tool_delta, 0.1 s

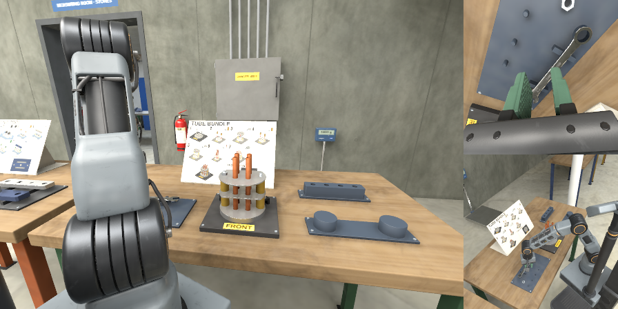R -340 281 666, 0 100 0, -52 0 86, 28. Base. Camera 392, 0 28 96, 100 1 0

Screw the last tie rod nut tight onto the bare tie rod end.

R539531526500501468500 B500500500
